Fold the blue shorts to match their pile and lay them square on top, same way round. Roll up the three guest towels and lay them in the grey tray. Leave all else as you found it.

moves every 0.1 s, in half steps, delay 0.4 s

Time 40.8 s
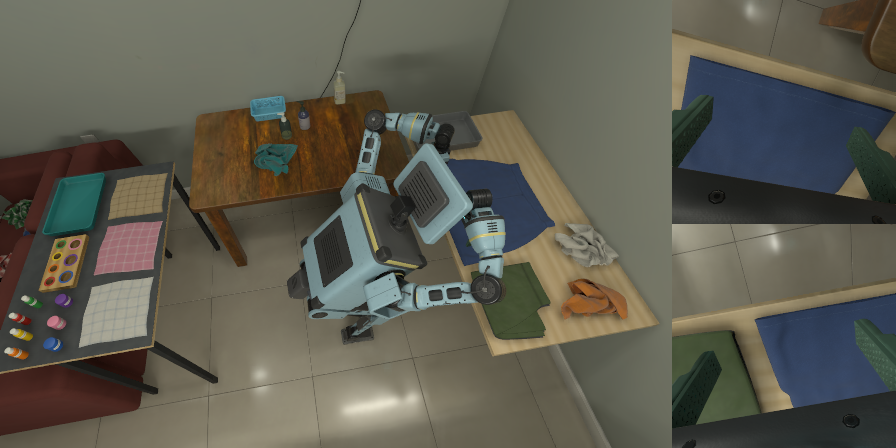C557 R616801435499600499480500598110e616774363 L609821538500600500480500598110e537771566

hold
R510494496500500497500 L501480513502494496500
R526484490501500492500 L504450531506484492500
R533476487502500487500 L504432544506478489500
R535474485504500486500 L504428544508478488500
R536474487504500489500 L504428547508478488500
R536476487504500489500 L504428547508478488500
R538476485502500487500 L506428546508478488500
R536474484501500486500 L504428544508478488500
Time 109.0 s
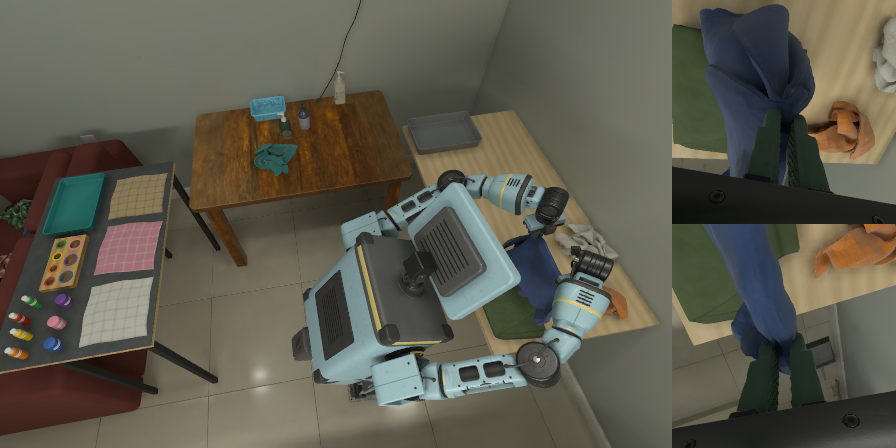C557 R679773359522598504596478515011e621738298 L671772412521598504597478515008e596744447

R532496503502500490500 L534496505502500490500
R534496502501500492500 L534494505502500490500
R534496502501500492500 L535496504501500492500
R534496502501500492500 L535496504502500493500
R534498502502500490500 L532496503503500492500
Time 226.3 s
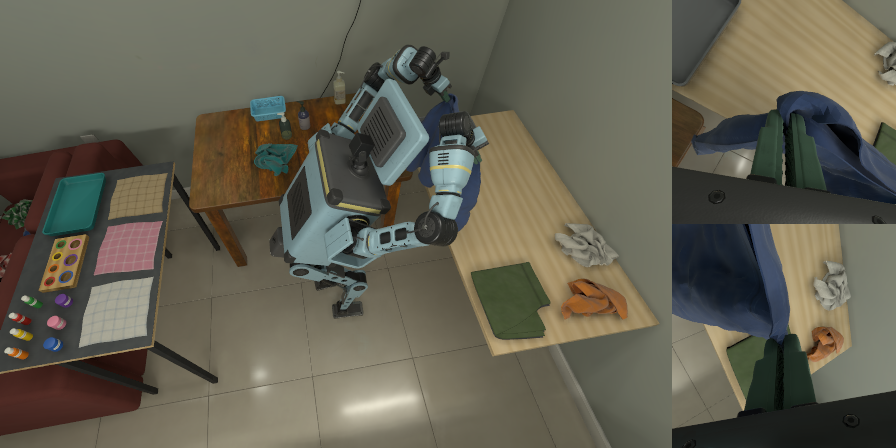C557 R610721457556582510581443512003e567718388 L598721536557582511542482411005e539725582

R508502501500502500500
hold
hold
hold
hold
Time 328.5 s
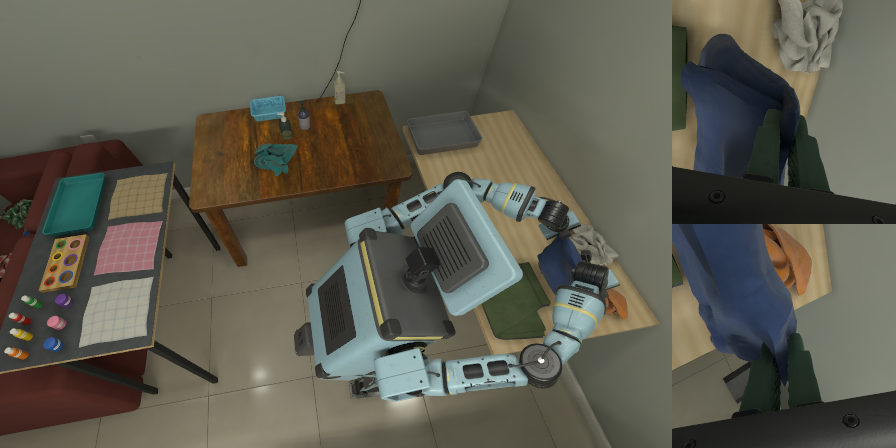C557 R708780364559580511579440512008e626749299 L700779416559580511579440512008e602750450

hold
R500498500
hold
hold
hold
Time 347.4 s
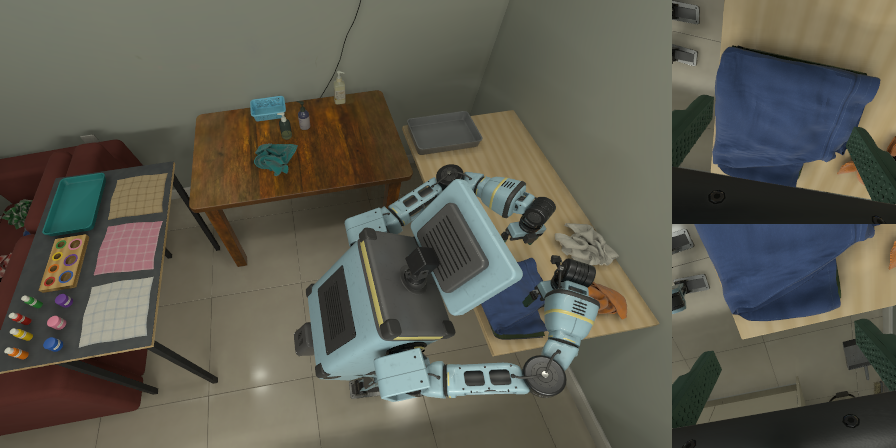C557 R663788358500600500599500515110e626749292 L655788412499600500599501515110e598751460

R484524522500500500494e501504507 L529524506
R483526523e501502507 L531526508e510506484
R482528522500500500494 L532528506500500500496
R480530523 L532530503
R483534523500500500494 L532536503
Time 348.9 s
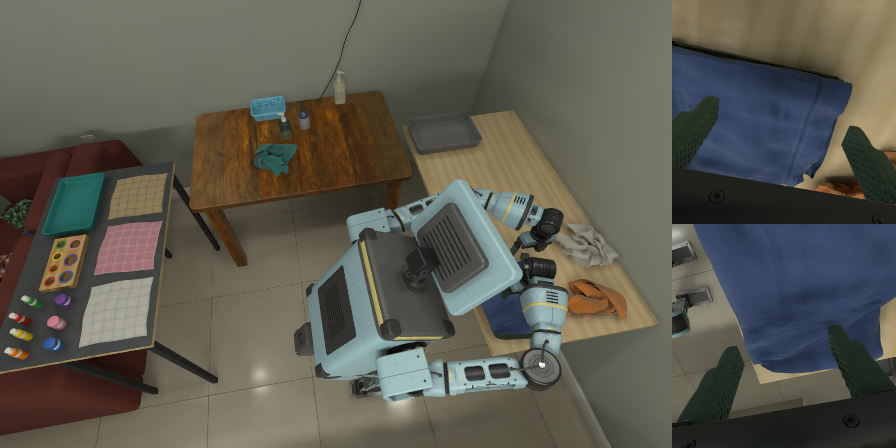C557 R652811373501600500599499515070e629758298 L675811416500600499599500515102e606763449

R490544506 L507544502e503522495
R493544504 L506544500
R497542503 L503542500
R497540503 L500540500
R499538501 L500538500
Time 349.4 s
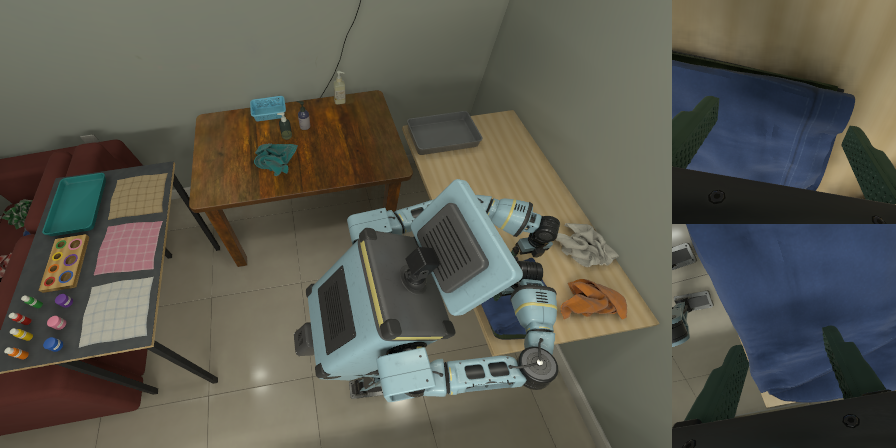C557 R648823376500600500599500515062e630764300 L679823416500600500599500515102e607768446

R500536500 L500534500
R501532499 L500530500
R500526500 L500528500
R500516500 L500516500
R500506500500500500497
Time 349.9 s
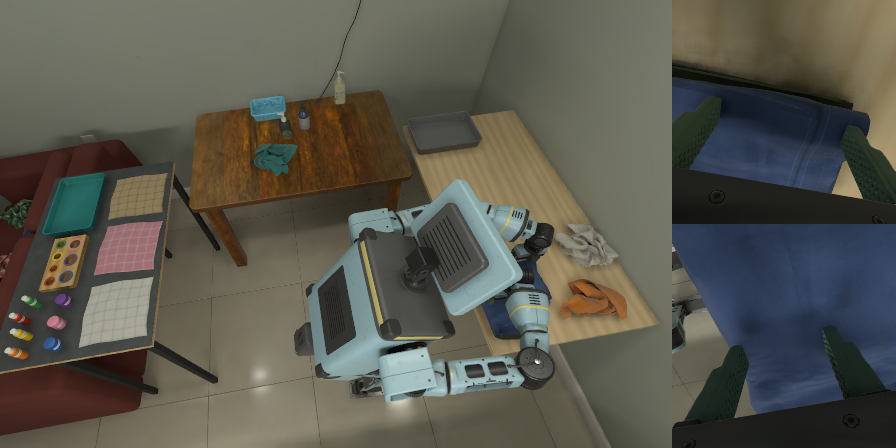C557 R647836376500600500599500515062e631771301 L679836416500600499599500516099e608776446

L500502500
hold
hold
hold
hold
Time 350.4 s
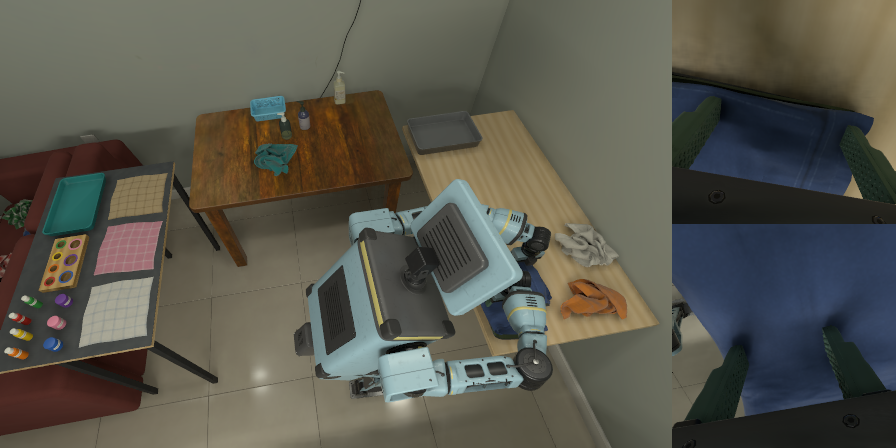C557 R647840376500600500599500515060e631773301 L679840416500600499599500516099e608778445

hold
R500504500 L500504500
L500506500
hold
R500504500 L500504500
L500506500
R499504499
R499504499 L501504501
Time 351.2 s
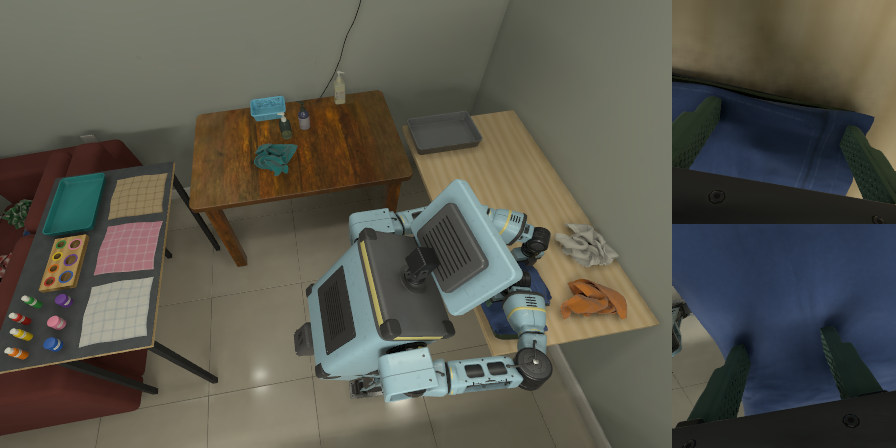C557 R647841376500600500599500515059e631773302 L679841416500600499599500516099e608778445

R500506500
L500506500
hold
L501506501
hold
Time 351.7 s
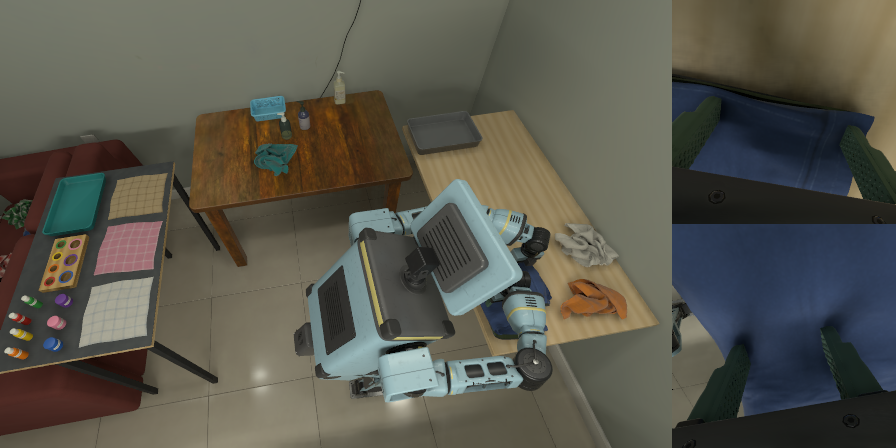C557 R647841376501600500599500515059e631773301 L679842416500600499599500516099e608779445

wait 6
R499492499 L500490500
R499478499 L500474500501500499500
R499468499 L501464499
R499462499501500501504 L501458499
R499458499 L499454499
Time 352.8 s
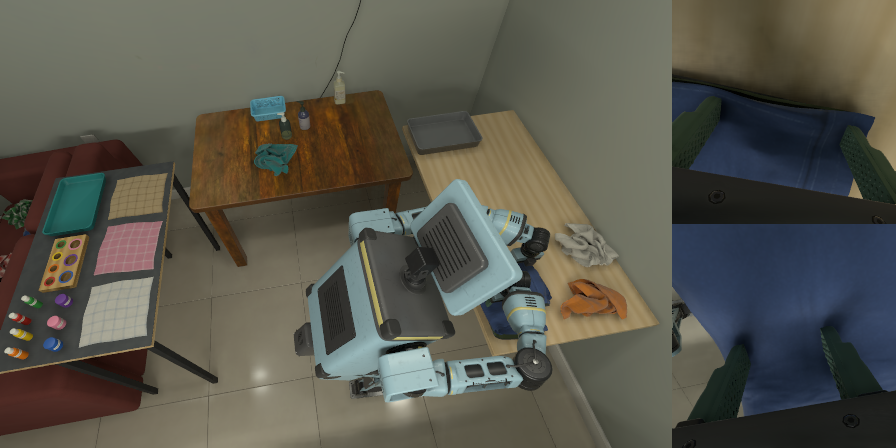C557 R647841377501600500599500515059e631773302 L679842416500600499599500516099e608779445

R500458497500500500507 L497456500503502500503
R502456493 L492454499
R505454488500500500506 L486452496500500500506
R510450484 L479450497
R513450478500500500506 L473452497e490470525
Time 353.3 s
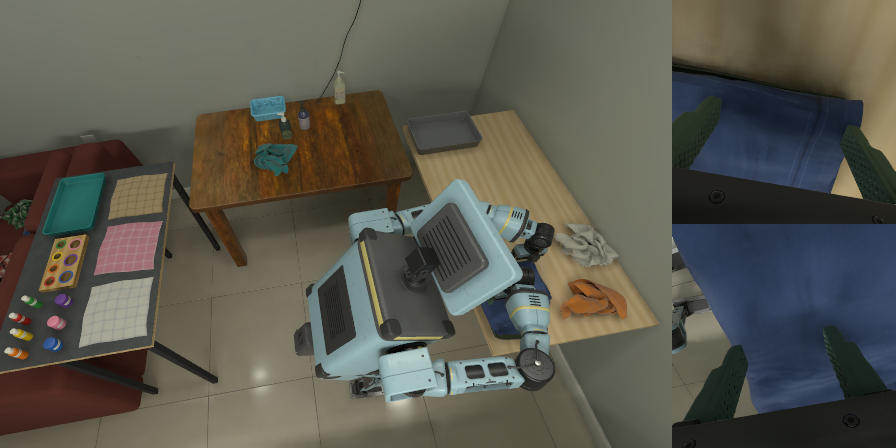C557 R646831376500600500599500515068e630768300 L679831416500600500599500515099e608773446

R516450473e496474477 L468452497e487468528
R516450470499500501506e493468477 L463450495499500501505e485470529
R519446473e493470483 L466446495e484470527
R516452473499500501506 L465454496e484472522
R519450476 L468450497e485472519
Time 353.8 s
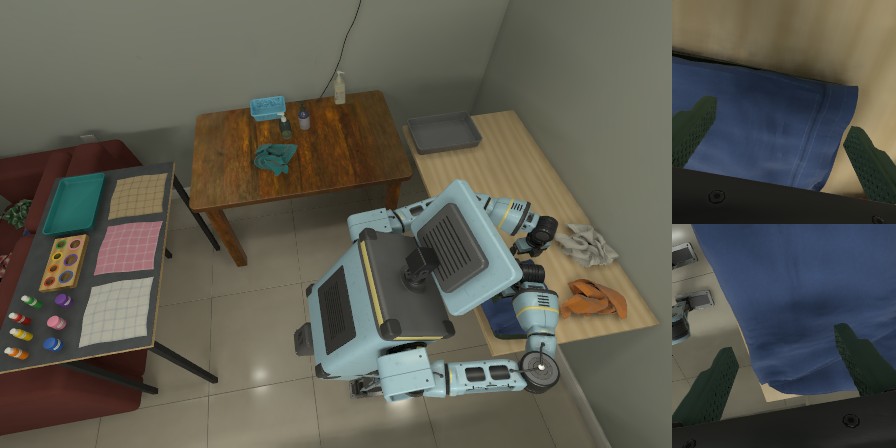C557 R649819372500600500599500515080e630763297 L675819416501600501599499515105e606767451

R518450478500500500506 L472450495
R518454481 L476454497
R519456483500500500505 L476454497
R521456484 L479456497
R521458484500500500504 L479460497
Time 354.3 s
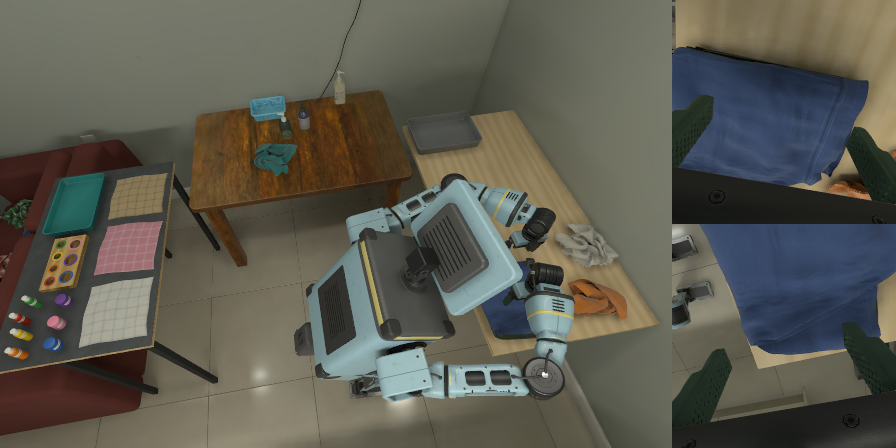C557 R653805365500600500599500515092e628756292 L665805414500600500599500515110e601759458

R521462487 L482462497
R519466488500500500503 L483466499
R518470490 L485470498
R515474490 L487474498
R509484495 L492484499
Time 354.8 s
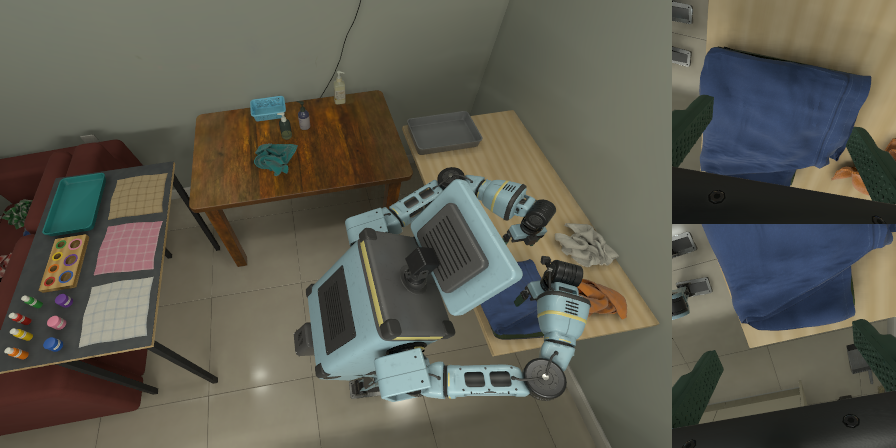C557 R659793360499600500599500515107e627751291 L659793414500600500599500515110e599753460

hold
hold
hold
B500499499
B499499497
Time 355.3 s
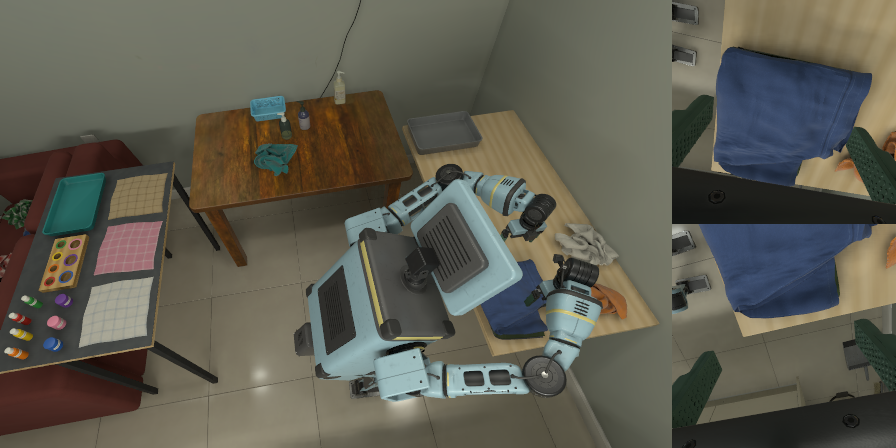C557 R663785357499600500599500515110e626748292 L655785413500600500599500515110e597750460

L501500499 B498498493
B498497489
B497495485
B496494482
B496493479
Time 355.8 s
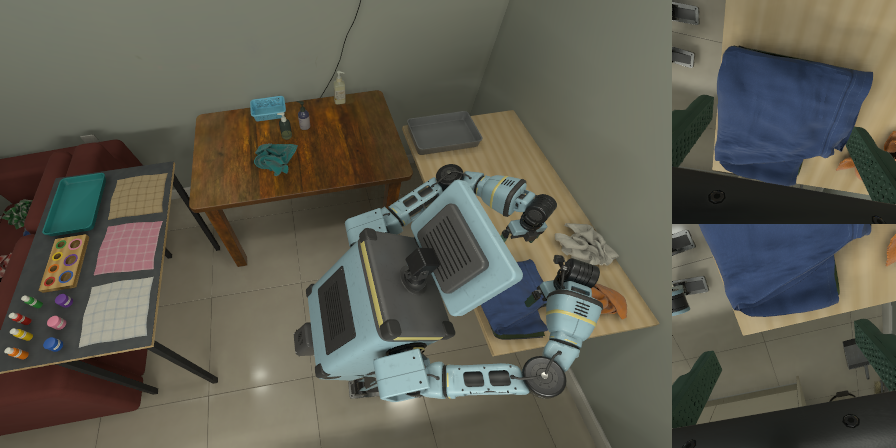C557 R663785356500600500599500514110e626748291 L655785412500600500599500514110e597750460

B495492475
B494491471
B493490468
B493489464
B492487461
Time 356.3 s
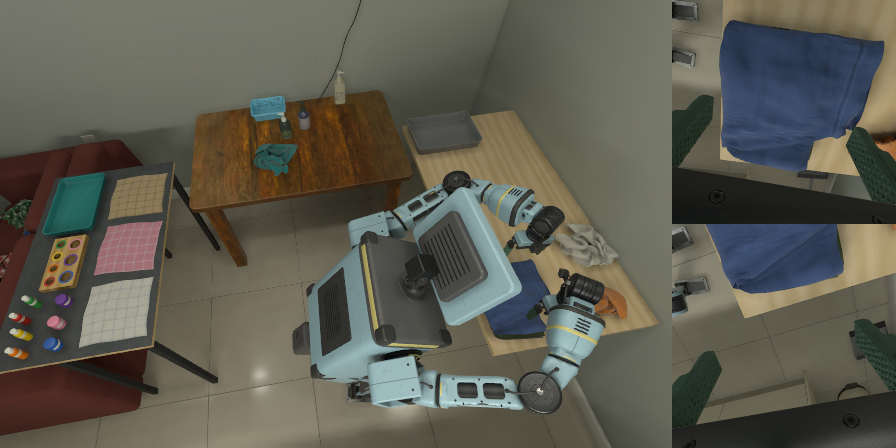C557 R661785343500600500600500508110e620748282 L657785399500600500600500507110e602750452

B491486458
B491486454
B490485451
B489484449
B488483446
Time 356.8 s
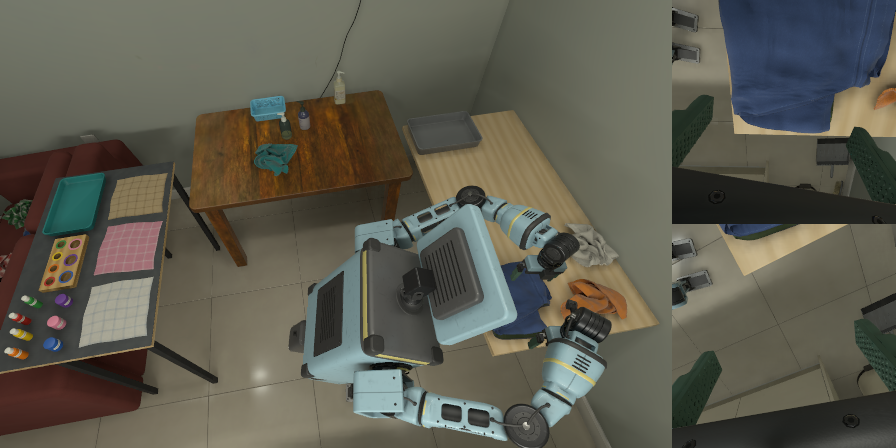C557 R654785314500600500600500492110e603748259 L658785370500600500600500492110e613750429

B488482443
B487481439
B487481437
B486480435
B485479432
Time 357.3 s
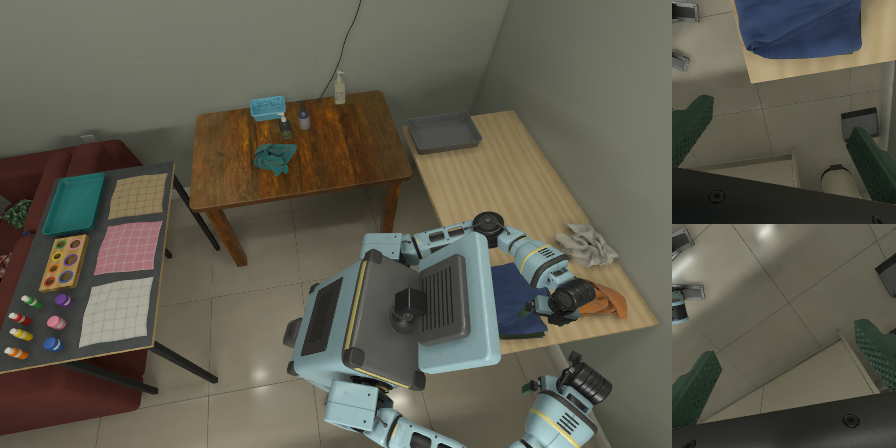C557 R640785282500600500597500474110e582748239 L654785337500600500597500474110e619750406

B485478430
B485478429
B484477426
B483477424
B483476423
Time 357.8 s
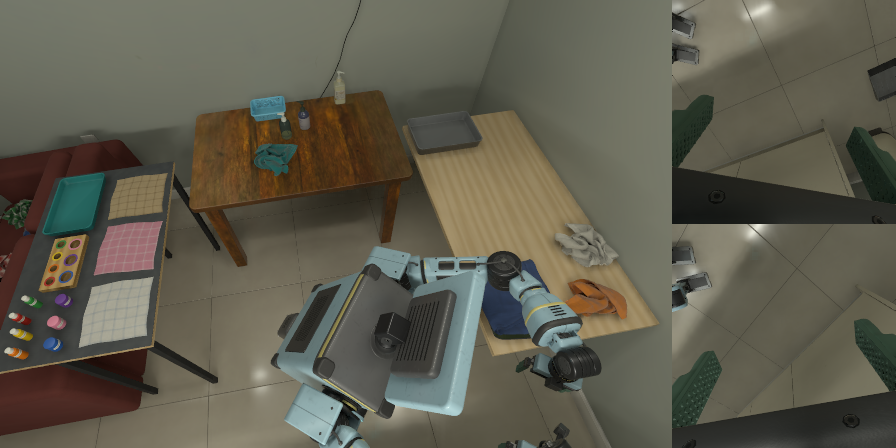C557 R610785243500600501587500451110e545748216 L638785292500600500587500451110e622750369

B483476421
B483476420
B482475418
B482474417
B481474416
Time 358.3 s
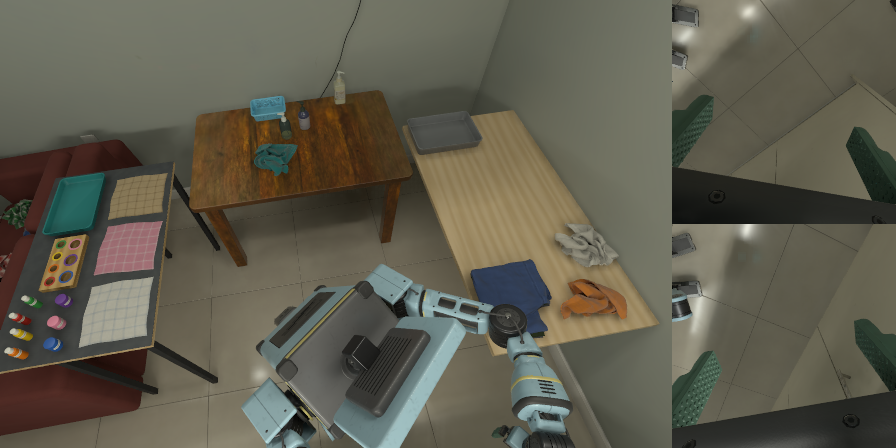C557 R566785208500600501569500428110e496748201 L606785247500600500569500428110e613750326

B481474415
B481474415
B481474415
B481474414
B481474413
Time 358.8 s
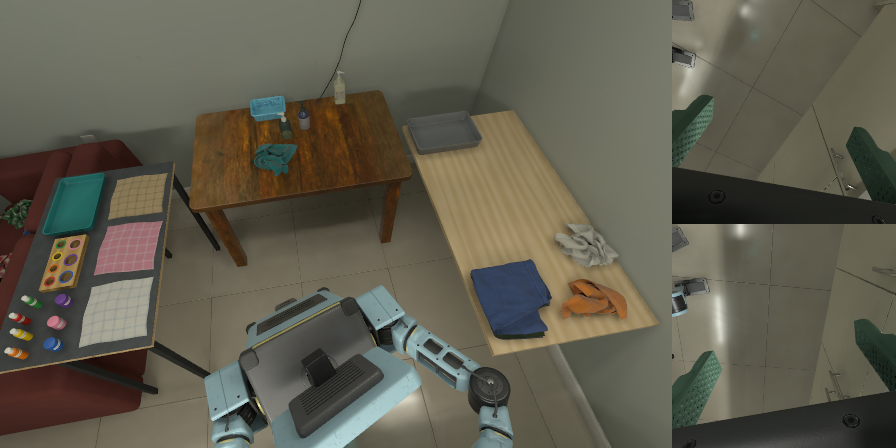C557 R507785186500600501543501410110e439748202 L558785210500600500543500410110e589750283

B481474414
B481474414
B481474415
B481474414
B482474414
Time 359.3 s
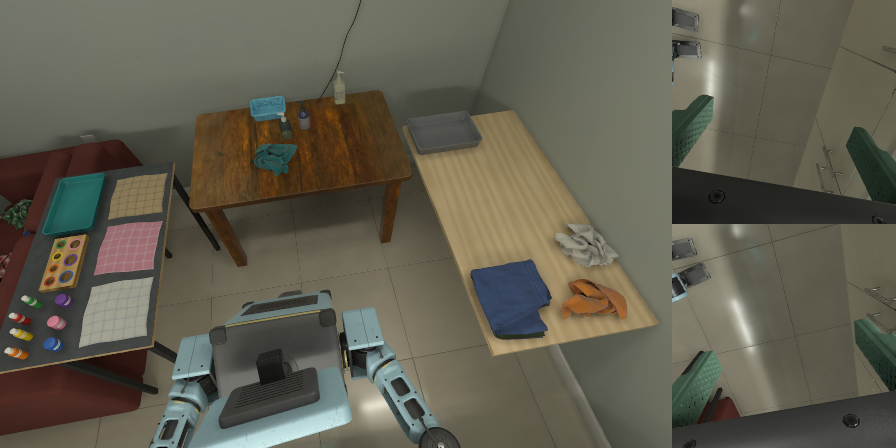C557 R443785185500600501511500401110e384748222 L499785191500600500511500401110e552750249

B482474416
B482474417
B482475418
B482475418
B483476421
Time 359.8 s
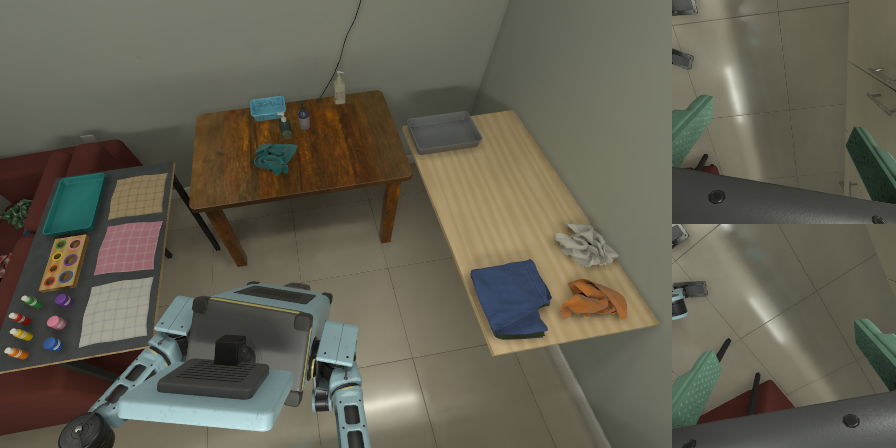C557 R381785204501600500478500402110e338748258 L436785192500600500478500402110e506750230

B483476422
B483476423
B484477426
B484478427
B485478429
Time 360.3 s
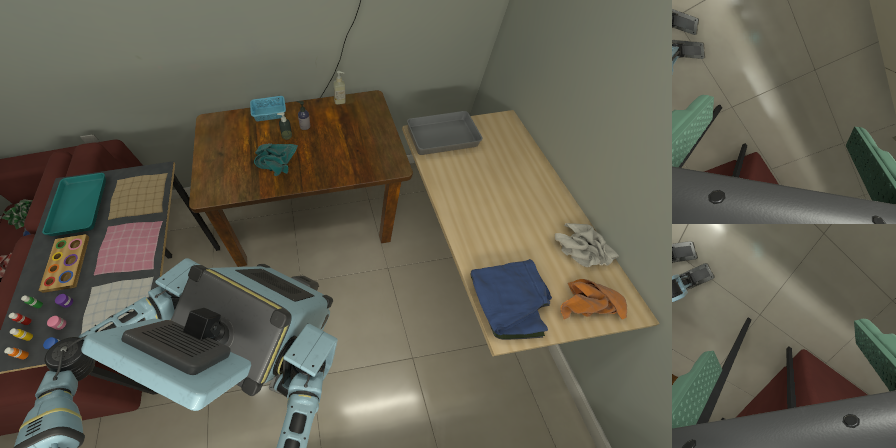C557 R332785240501600500449500414110e307748305 L380785211500600500449500414110e458750226

B485479432
B486480434
B487480437
B487481439
B487482442
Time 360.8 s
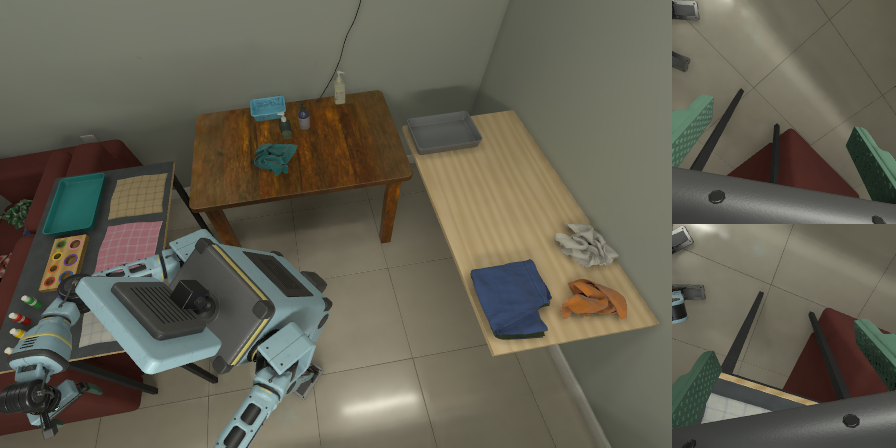C557 R299785284501600500427500432110e293748355 L337785243500600500427500432110e415750235

B488482443
B489483447
B490485450
B490486453
B491486456
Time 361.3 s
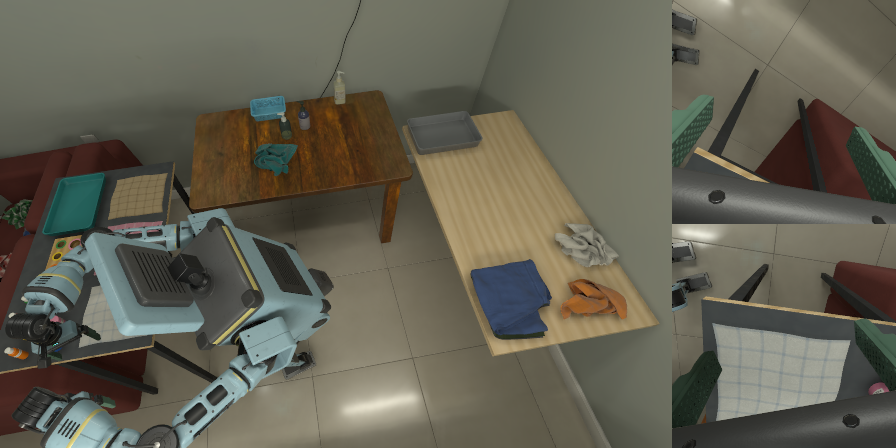C557 R282785327501600500413500451110e293748398 L310785278500600500413500451110e383750253

B492487460
B492488463
B493489466
B494491470
B495492473
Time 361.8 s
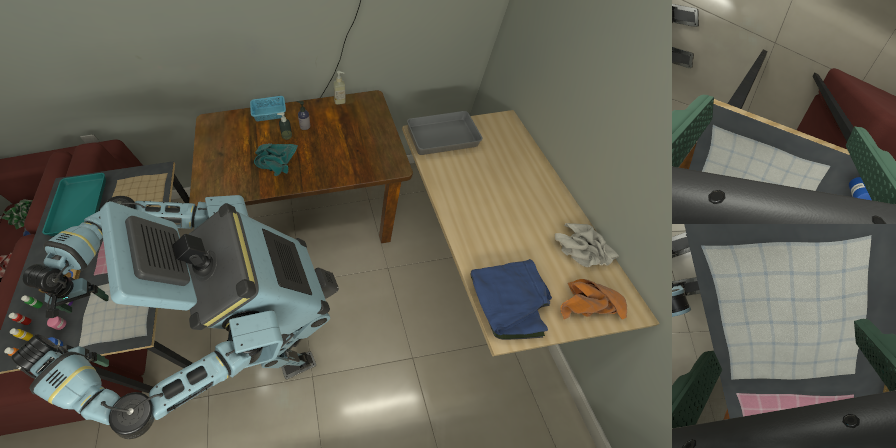C557 R276785363500600500405500468110e300748431 L294785309500600500405500468110e361750271

B495492477
B496493481
B497495484
B498496487
B498497491
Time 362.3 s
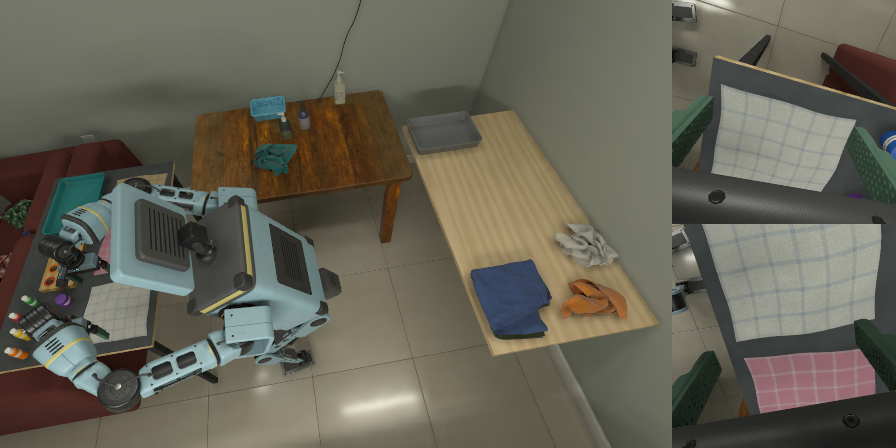C557 R276785386500600500402500479110e309748452 L287785331500600500402500480110e348750286

B499499495
hold
hold
hold
hold
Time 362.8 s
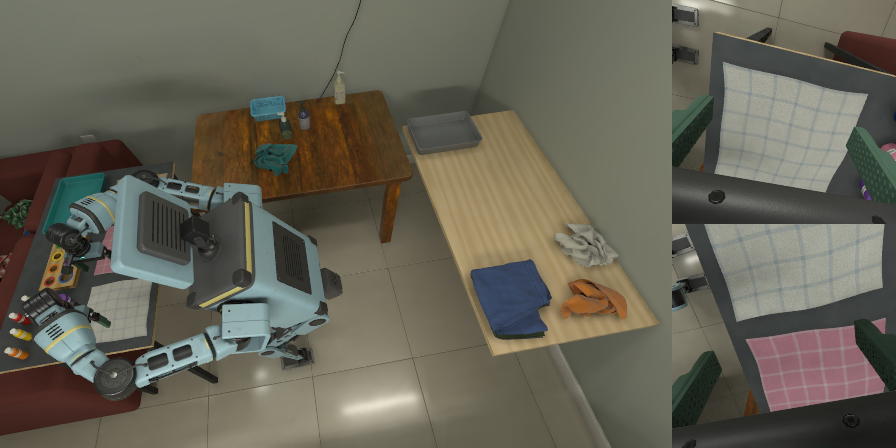C557 R276785396501600500401500484110e313748461 L285785340500600500401500485110e343750293

hold
hold
L500502500501496499500
L500504503503492500500
L501508504506490500500
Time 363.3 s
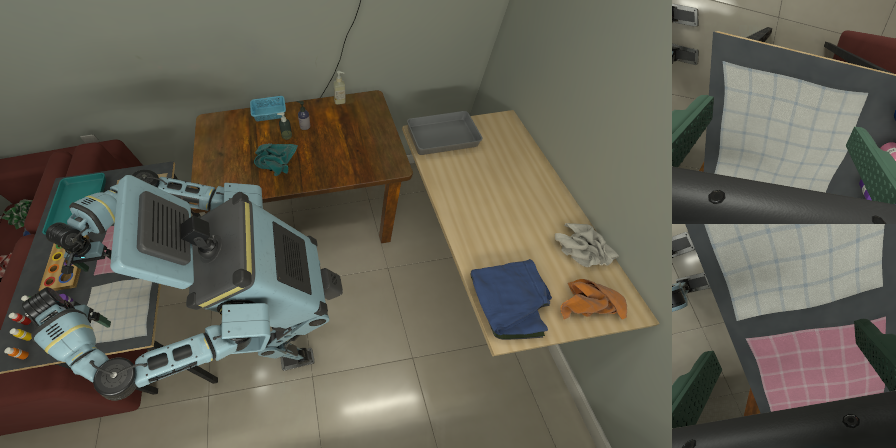C557 R276785396500600500401500484110e313748462 L285785340500600500401500485110e343750293

L501510504507484499500
L501512504510480499500
L502514509511476498500
L504516507511470498500
L504518510513466497500
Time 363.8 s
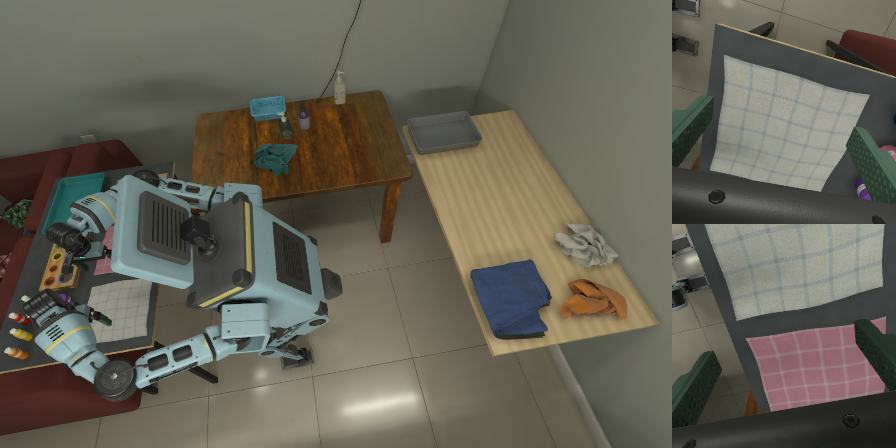C557 R276785396500600500401500484110e313748462 L285786341500600503402501478110e343751293

L505518512516464494500
L505518512517460493500
L508520512519456491500
L509518513521452487500
L508518515522450486500
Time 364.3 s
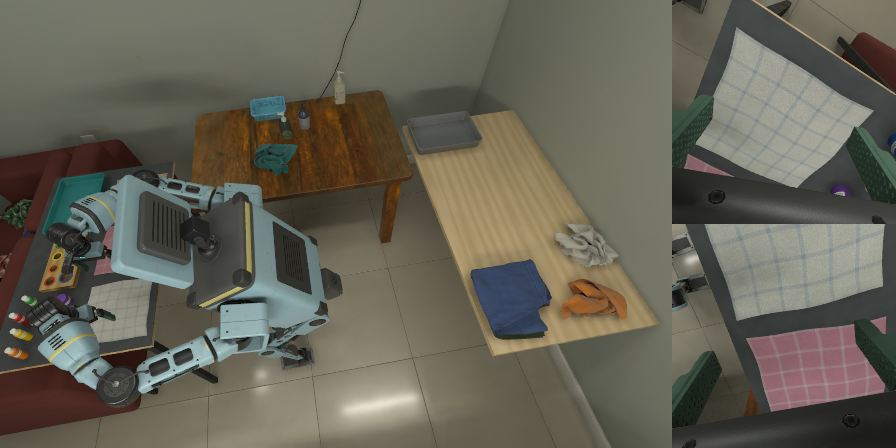C557 R276785396500600500401500484110e313748462 L286791343500599514412507453110e344755289

L508518515522448483500
L509516513522446480500
L512514513523444477500
L512514513524444473500
L512510513525444470500
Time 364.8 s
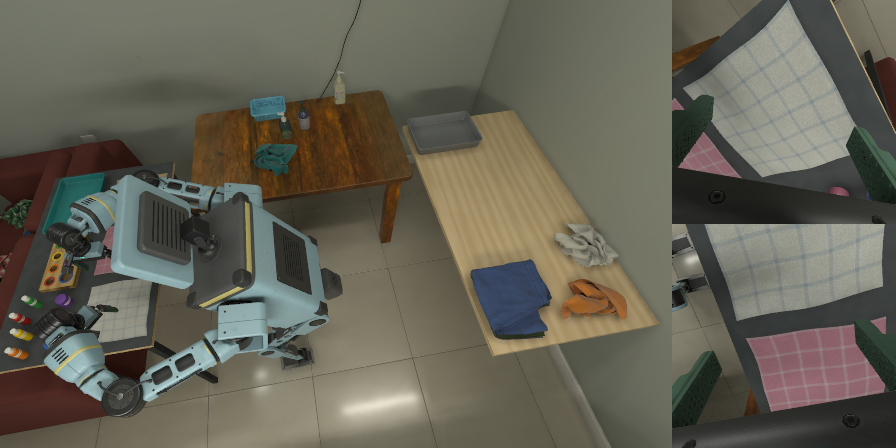C557 R276785396500600500401500484110e313748462 L288796347501594533443527423110e346761283

L511508512525444468500
L511506512523444466500
L512506511524446463500
L512504508524448460500
L511502506524448460500
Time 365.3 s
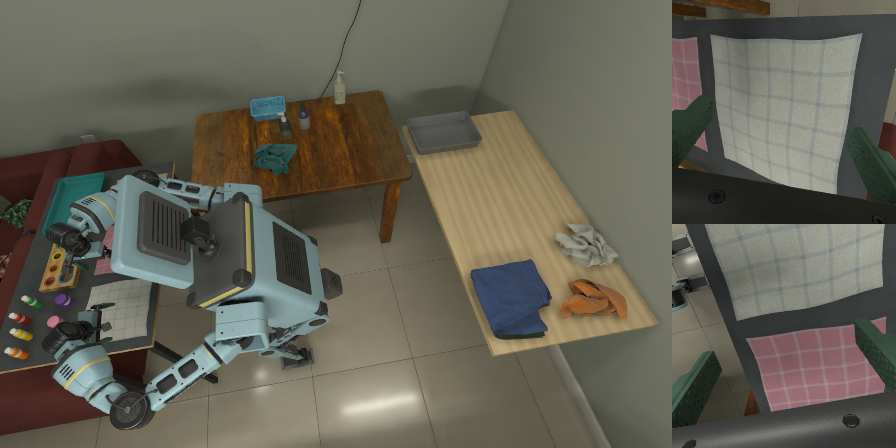C557 R276785396500600500401500484110e313748462 L291799351500585553499553415110e351768276

L511500506522450462500
L510500505521454460500
L508500503522458459500e516522485
L508498503522460459500e521524484
L508496503519464462500e519518486
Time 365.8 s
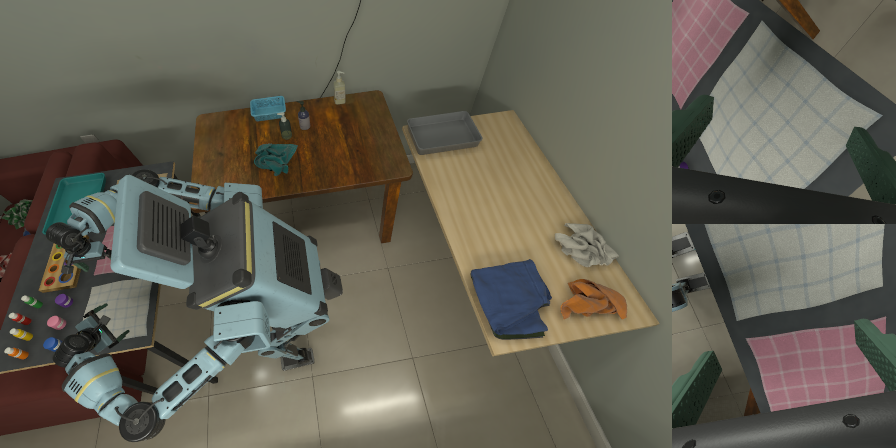C557 R276785396500600500401500484110e313748462 L294800353497571570558559443110e357773270

L506496500518466463500e519512486
L507500499518470466500
L504494499516472470500
L506496500515476471500
L504498499512480474500e510510494
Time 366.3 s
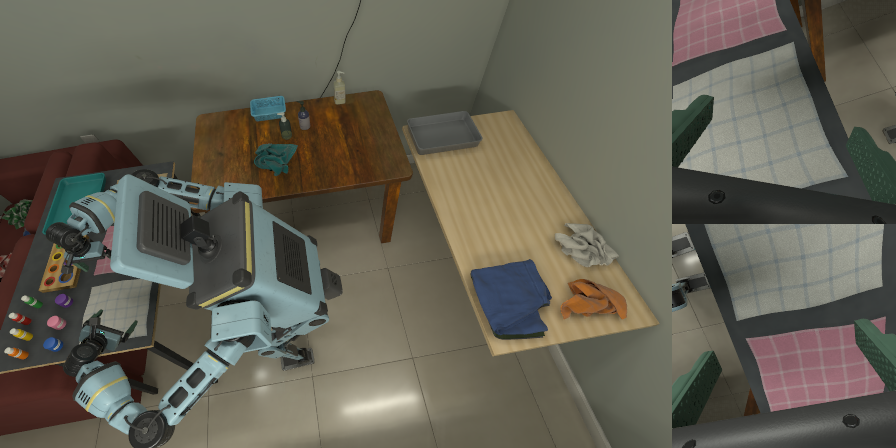C557 R276785396501600500401500484110e313748462 L297800354492559581591537482110e362778265

L504500499510484478500
L501498499510486484500
L501498499508490488500
L501500499505494490500
hold
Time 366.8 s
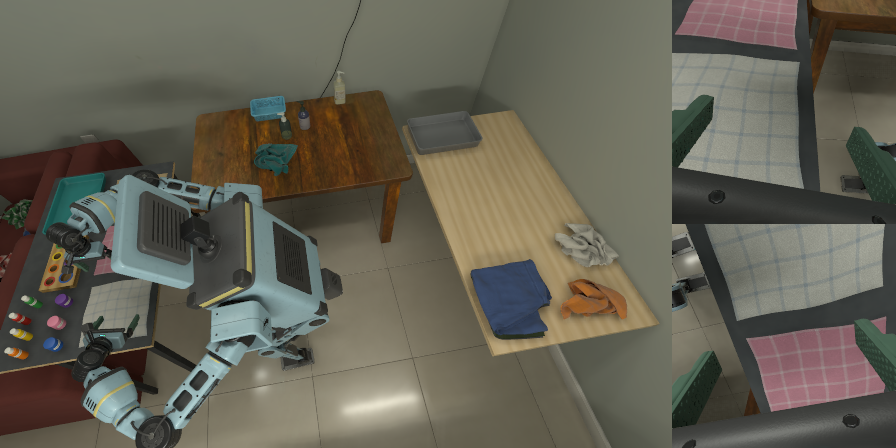C557 R276785396500600500401500484110e313748462 L298799354488550586599510508110e367781262

hold
L500498500500500500500
R501500499
R503502495497502497500
R509504489493502495500
R512504487491504492500
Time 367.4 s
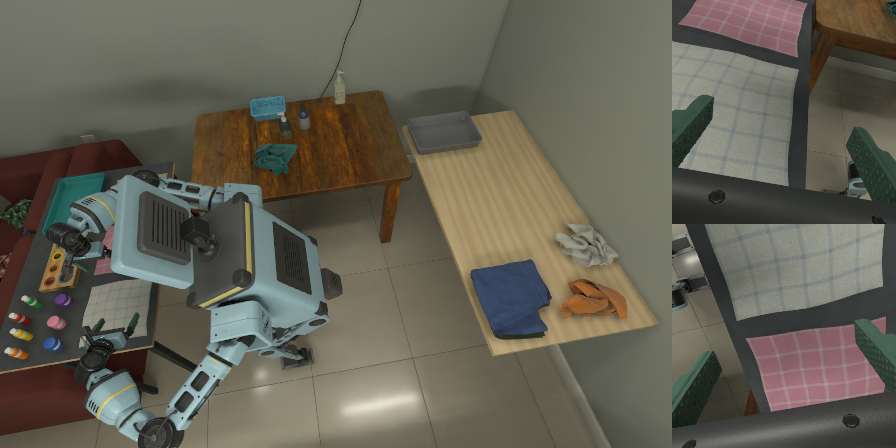C557 R276785396500600500401500484110e313748462 L298798354486547587599500515110e368781261

R515504481488506489500e500500503
R520504474484508488500
R525504470482508486500
R530502468481510482500e497510505
R534498462479512479500e498508507
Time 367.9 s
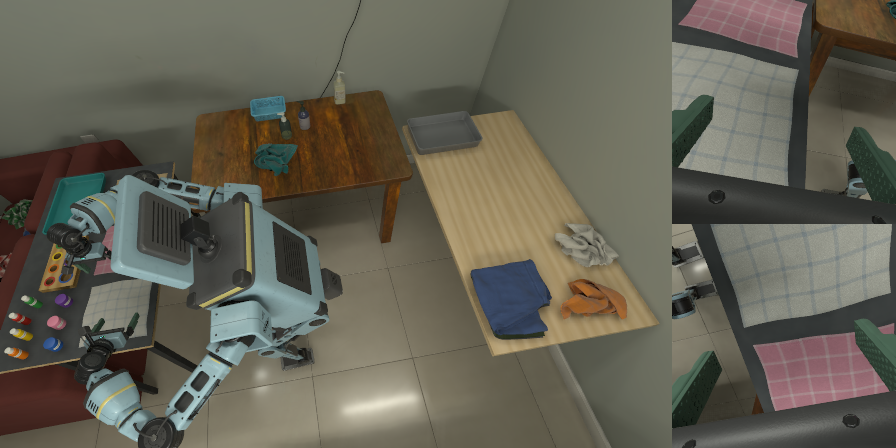C557 R278786394504600496401503486110e313749462 L298798353486547587599500515110e368781261

R537494460476514473500e497514508
R541490459475516469500e495520510
R542484457474518467500e495516510 L500502500
R544478456474522462500e498518515
R543466454473524457500e495516510
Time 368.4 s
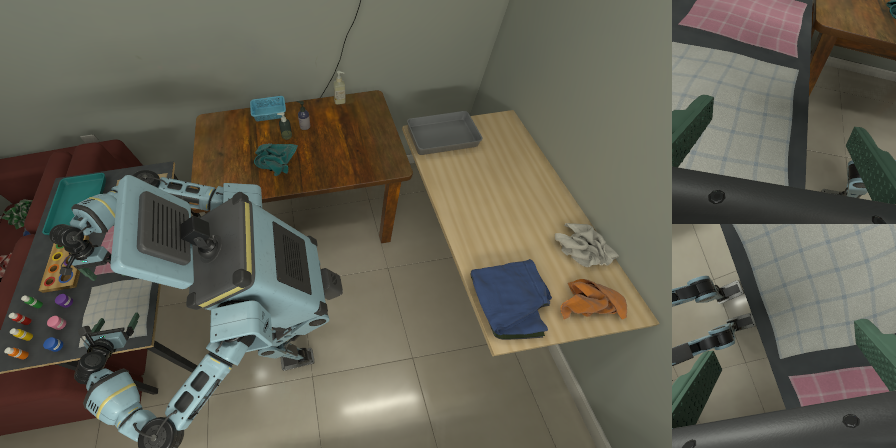C557 R286786384520595475402520495110e312752464 L298798353486547587599500515110e368781261

R541458456475524453500e496518511
R539450460475524447500e496524514
R535440464475524442500e496524514
R528434468477526438500e497526518
R519426473480526432500e498526515 Le500504500
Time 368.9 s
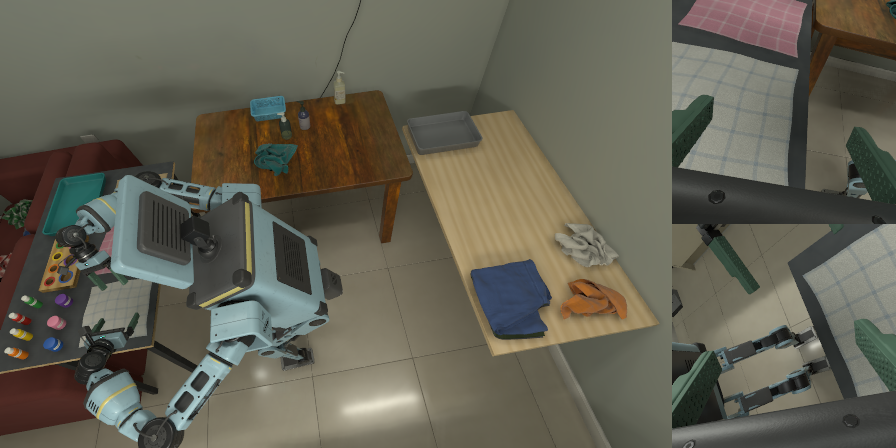C557 R297781373541577451413550504110e311756466 L298798353486547587599500515110e368781261

R508422479483524427500e498524515
R497420484485522423500e499528517
R485414492485520420500e500528518
R470420500488518414500e500530518
R457422506490514410500e500528516
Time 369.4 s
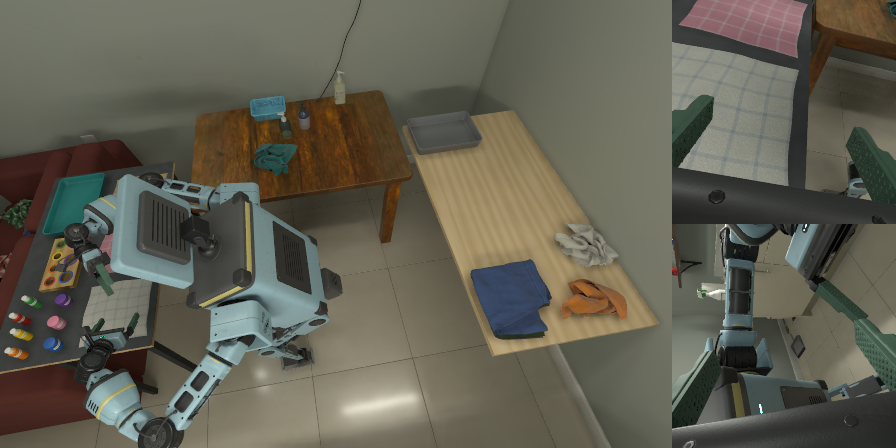C557 R306763364558534426456590507110e311762470 L298798353486547587599500515110e368781261

R445432511490510407500e502530517
R437442516492508406500e502528517
R429458522495504403500e504528523
R426468525495498403500e506524522
R426482522493494405500e506522519
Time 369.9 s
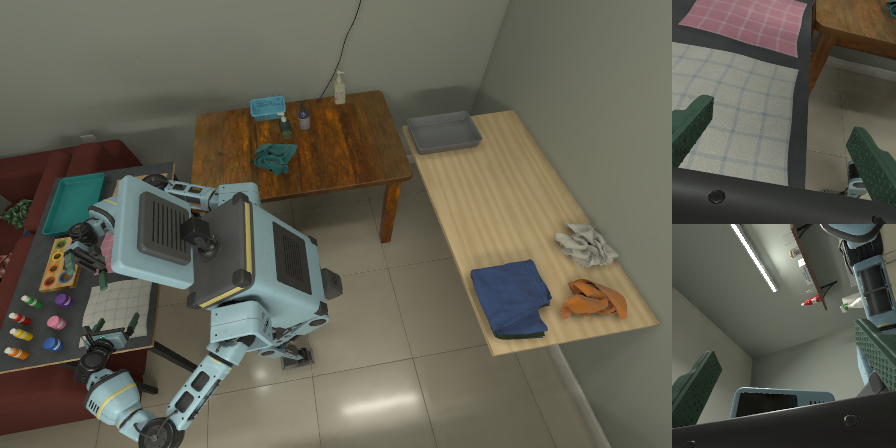C557 R300741362548481414534594498110e311769475 L298798353486547587599500515110e368782261

R429494522495492406500e505516517
R435508520497488409500
R441518518497486409500
R449528515498484411500e507512520
R460536512498482413500e507504520
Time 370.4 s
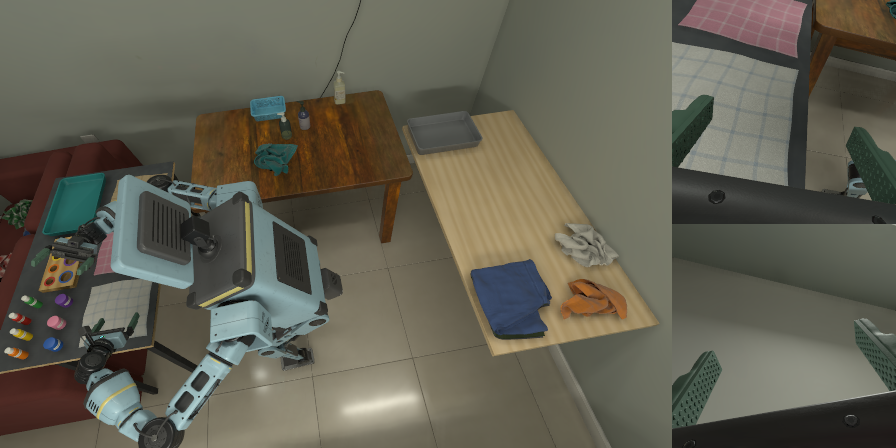C557 R280730367511448415596529495110e312775480 L298798353486547587599500515110e368782261

R465546509498482413500e509506522
R473558505498482413500e509506522
R480566507501482414500
R487578509506482410500
R493588514510484409500
